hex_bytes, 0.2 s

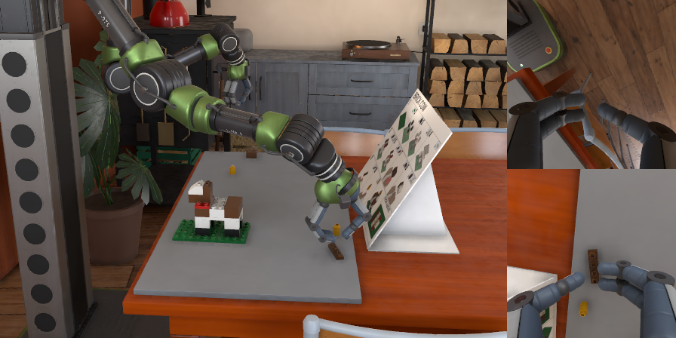R 173 564 1195, 6 100 1, -98 6 -17, 16, tips 0 -17 130, 12 16 130, -12 16 130. L -49 490 2074, 0 100 0, 57 0 82, 16, tips 0 17 129, 12 -16 131, -12 -16 131. Base. Camera 610, 0 33 95, 100 0 0

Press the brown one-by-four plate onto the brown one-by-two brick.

800800800800800800DFB800800800800800800800800800800800800800800800DFC800800800800800800800800800800800800
